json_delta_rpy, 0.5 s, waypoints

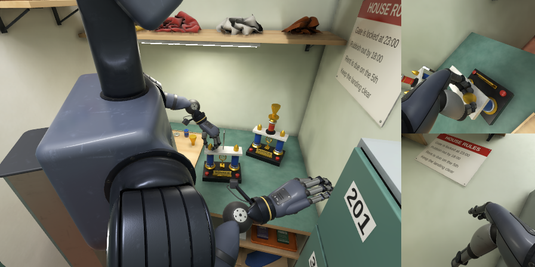R 468 -83 1138, 84 -2 -54, 54 -2 84, 96, tips 15 -12 123, 21 106 124, 4 106 125, -13 107 122, -28 104 102. L 360 427 968, -1 1 -100, -73 69 1, 18, tips 16 -30 124, 23 -63 124, 7 -64 125, -10 -41 56, -22 -41 51. Base. Camera 78 -360 1602, 24 80 -55, 96 -29 -1

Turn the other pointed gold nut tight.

{"right": {"position": {"x": 0.5, "y": 0.2, "z": -0.2}, "thumb": {"thumb_x": 0.0, "thumb_y": 0.1, "thumb_z": 0.0}, "index": {"index_x": 0.0, "index_y": -0.1, "index_z": 0.0}, "middle": {"middle_x": 0.0, "middle_y": -0.1, "middle_z": 0.0}, "ring": {"ring_x": 0.0, "ring_y": -0.1, "ring_z": 0.0}, "little": {"little_x": 0.0, "little_y": -0.1, "little_z": 0.0}}, "left": {"position": {"x": 2.4, "y": 0.1, "z": 0.6}, "rotation": {"roll": -0.3, "pitch": -0.5, "yaw": -36.0}, "grip": 0.03, "thumb": {"thumb_x": -0.9, "thumb_y": -16.5, "thumb_z": -5.3}, "index": {"index_x": -0.6, "index_y": 6.0, "index_z": -1.1}, "middle": {"middle_x": -0.2, "middle_y": 7.8, "middle_z": -3.0}, "ring": {"ring_x": -0.2, "ring_y": -1.6, "ring_z": -0.7}, "little": {"little_x": 0.5, "little_y": 0.3, "little_z": 0.0}}}
